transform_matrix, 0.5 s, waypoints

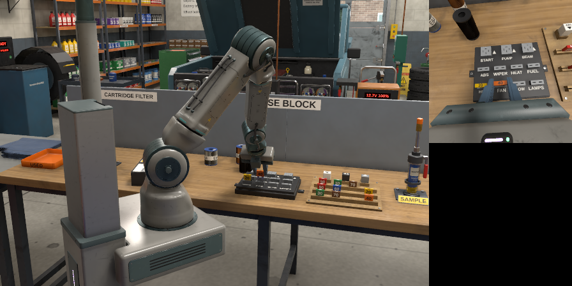R 538 181 77, 45 37 -81, 63 -77 0, 28. Base. Camera -470 -1030 615, 53 80 -27, 83 -56 0
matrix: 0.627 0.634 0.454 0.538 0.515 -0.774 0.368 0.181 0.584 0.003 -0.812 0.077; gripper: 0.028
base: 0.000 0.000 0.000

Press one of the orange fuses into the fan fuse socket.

matrix: 0.627 0.634 0.454 0.538 0.515 -0.774 0.368 0.181 0.584 0.003 -0.812 0.068; gripper: 0.000
